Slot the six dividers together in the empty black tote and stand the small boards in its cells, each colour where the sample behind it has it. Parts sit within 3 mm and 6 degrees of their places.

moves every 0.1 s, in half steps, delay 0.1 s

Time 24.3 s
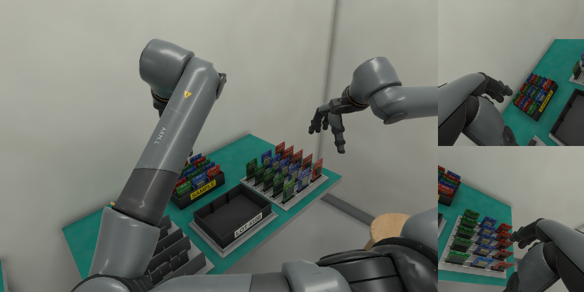C532 R566599414500600500473500596096t517487622i529606624m506607625r482607621e661574395 L472577388500600499527499404096t517513622i529394623m506393625r482393621e459582294

hold
R500496500 L500496500
R500484500e500484500 L500484500e500484500
R500470500e500468500 L500468500e500468500
R502456499e500456500 L502456499e500456500
R502448499e500452500 L502448499e501450502
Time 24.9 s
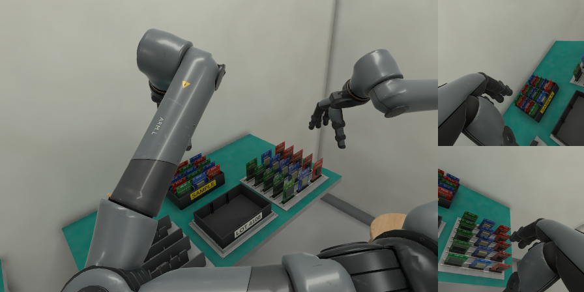C532 R565594414500600500473500596096t517487622i529606624m506607625r482607621e661570395 L472572388500600499527499404096t517513622i529394623m506393625r482393621e459579294

R500446500e498452501 L500446500e500450503
R500450500e498454501 L500450500e500452503
R500456500e500456500 L500458500e500456500
R500458500e500456500 L500458500e500458500
R502456499e500456500 L500454500e500456500
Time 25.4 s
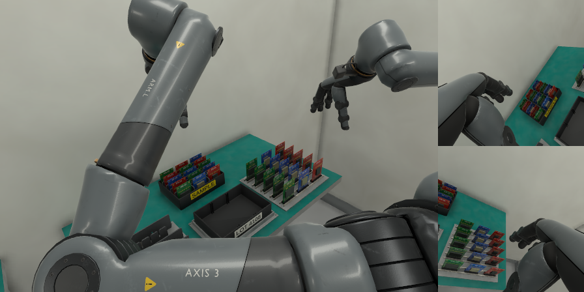C532 R565581414500600500473500596096t517487622i529606624m506607625r482607621e660558395 L472559388500600499527499404096t517513622i529394623m506393625r482393621e459566294

R502454499e500454500 L502454499e500454500
R500458500e500456500 L502458499e500456497
R500464500e500460500 L500466500e500462497
R500476500e500472500 L500478500e497472497
Re500488500
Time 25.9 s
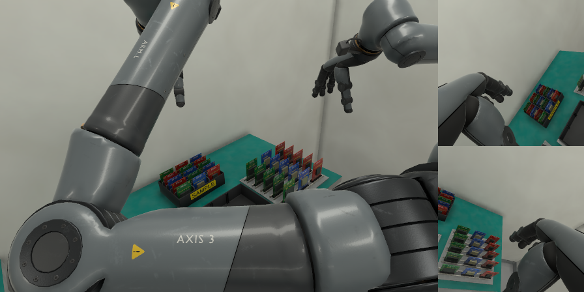C532 R566570414500600500473500596096t517487622i529606623m506607625r482607621e661546395 L472548388500600499527499404096t517513622i529394623m506393625r482393621e459554294

L500498500
hold
hold
hold
B500500503
B502500514
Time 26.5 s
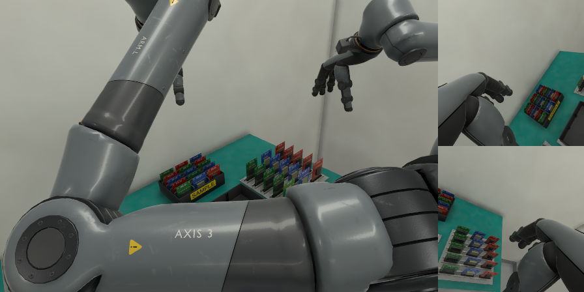C532 R566570414500600500473500596096t517487622i529606623m506607625r482607621e661544395 L472547388500600499527499404096t517513622i529394623m506393625r482393621e459553294

B504500532
R496500501 L496500498 B505500548
R492500499 B505500552
B504500543
B502500523
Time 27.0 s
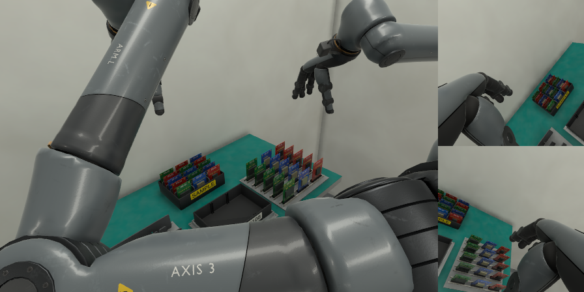C532 R550570412500600500462500592096t517487622i529606623m506607625r482607621e647544404 L460547374500600499538499408096t517513622i529394623m506393625r482393621e459553279

R508500501 L507496502
L509496505
L507498505
hold
hold
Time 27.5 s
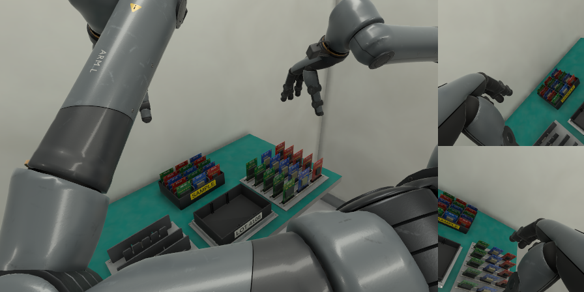C532 R546570411500600500458500591096t517487622i529606623m506607625r482607621e642544407 L458547370500600499542499409096t517513622i529394623m506393625r482393621e460553275

hold
hold
hold
hold
hold
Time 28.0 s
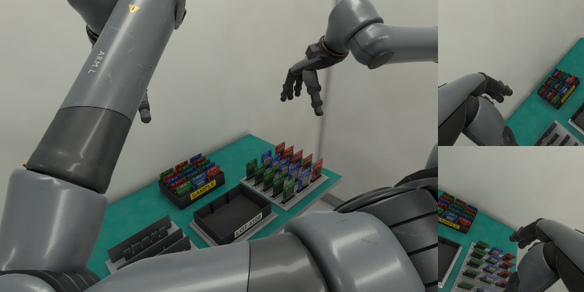C532 R545570411500600500458500591096t517487622i529606623m506607625r482607621e642544407 L457547370500600499542499409096t517513622i529394623m506393625r482393621e460553275

hold
Lr501511501
Lr504542495
Lr505563468
Lr504552450
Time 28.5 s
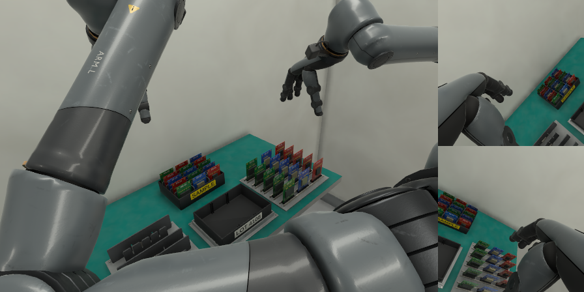C532 R545570410500600500458500591096t517487622i529606623m506607625r482607621e642544407 L457547370500600499542499409096t517513622i529394623m506393625r483400622e460553275

Lr501524457
hold
Lr500501493
Lr500500495
Lr500499496
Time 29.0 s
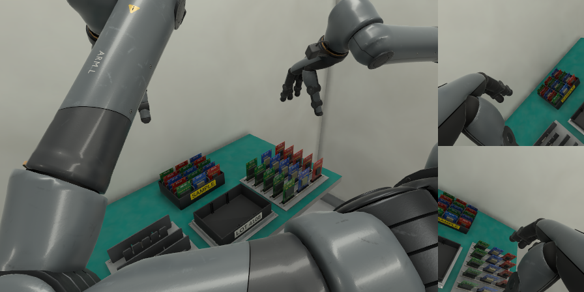C532 R545570410500600500458500591096t517487622i529606623m506607625r482607621e642544407 L457547370500600499542499409096t517513622i529394623m506393625r487461571e460553275

Rr501490501
Rr504458495
Rr505437468
Rr504448448
Rr501477454
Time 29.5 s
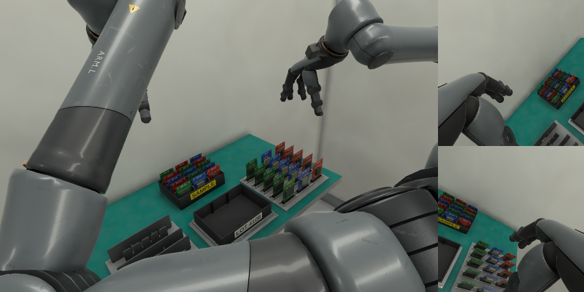C532 R545570410500600500458500591096t517487622i529606623m506607625r486563614e642544407 L457547370500600499542499409096t517513622i529394623m506393625r487460567e460553275

Rr500496476
hold
Rr500500497 Lm500501500
Rt500506502i499494501m500494500 L497512500t500494502i499506501m500506500
R500498500t500511502i499489501m500488500 L493528504500498500500t500489502i499511501m500512500
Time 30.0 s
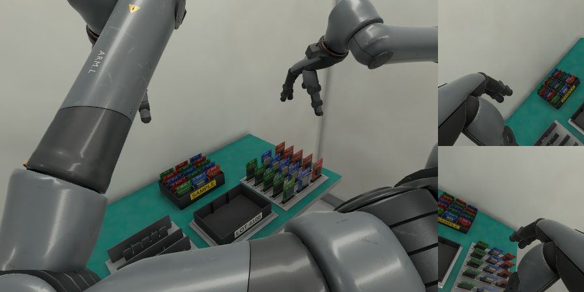C532 R545570410500600500458500591096t517487622i529606623m506607625r487540567e642544407 L457547370500600499542499409096t517513622i529394623m506393625r487460567e460553275

Rt500512502i499489501m500488500 L488544505501496502500t500488501i499511501m500512500
Rt500512500i499488500m500488500 L487556506501494502500t500489500i499512500m500512500
Rt500509500i499488500m500488500 L485560507t500490500i499512500m500512500
Rt500509500i499489500m500488500 L485558507501496502500t500488500i499511500m500512500
Rt500511500i499489500m500488500 L485560507501494502500t500487500i499511500m500512500
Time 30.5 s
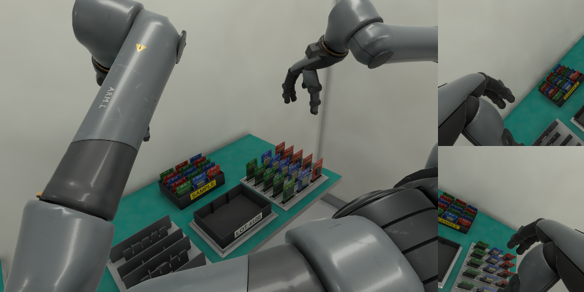C532 R545569411500600500458500591069t517503624i527588625m506590625r487540566e642544407 L454559371500600500545500411070t517497624i527412625m506411625r487460567e461559272

Rt500510500i499488500m500488500 L484560506503494500500t500489500i499512500m500512500
Rt500509500i499488500m500488500 L484560506503494500500t500490500i499512500m500512500
Rt500509500i499487500m500488500 L484560506t500491500i499512500m500512500
Rt500509500i499494500m500493500 L485560507501496502500t500491500i499512500m500512500
Rt500510500i499494500m500495500 L485558507501494502500t500490500i499506500m500505500
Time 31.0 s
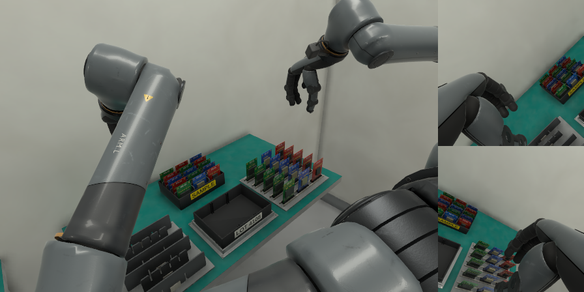C532 R545569410500600500458500591036t517517624i526570625m506571625r487540566e642544407 L450575373499600502549502413034t517480624i526430625m506430625r487460567e463567269

Rt500503499i500496499m500497499 L487558506501494502500t500490500i500505500m500505500
Rt501514496i499490497m500491497r500500498 L487560506501494502500t500496499i500505499m500504499r500500499
Rt500505500i500499500m500498500r500500501 L484560506t501486495i499510497m500511496r500500497
Rt500510498i500497499m500497499r500500499 L484558506501496502500t500498499i500502499m500501499r500500499
Rt501518494i499493498m500493497r500500498 L484558506501494502500t501490498i500504499m500503499r500500499
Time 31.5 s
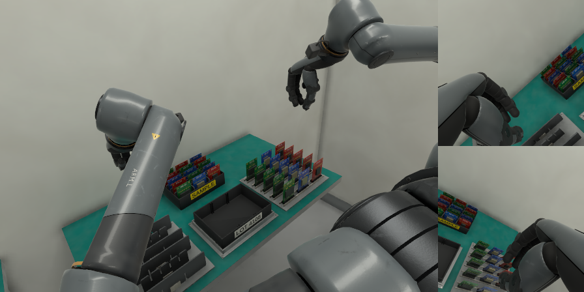C532 R545569411500600500458500591012t518532622i525560623m506561623r487540566e642544407 L446591374498600503553503415010t517468623i525442624m506441623r487460566e465573266

Rt500499500i500501500m500500501r500500501 L485560507501494502500t499505502i500495501m500496502r500500502
Rt499492503i500506502m500504502 L485560507501494502500t500500501i500499500m500500501r500500501
Rt499488504r500500502 L485558507t499505502i500496501m500497501r500500501
L487558506503496500500m500498501
Ri500501500 L485560504503494500500i500498501
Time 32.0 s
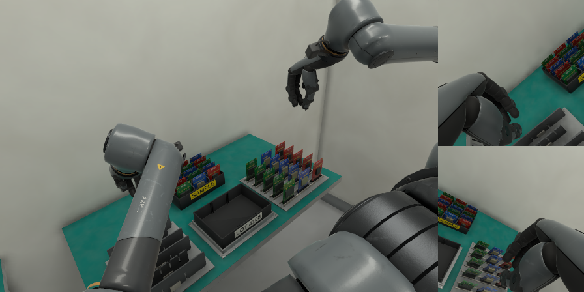C532 R545569411500600500458500591015t517531623i525563625m506563624r487540567e642544407 L441607376497600503557505418008t517465623i525441624m506441624r487460566e467579266

L485560504501494502500
L487560506501496502500
L487560506501496502500
L488560505501496502500
L490560503501496502500e509520505
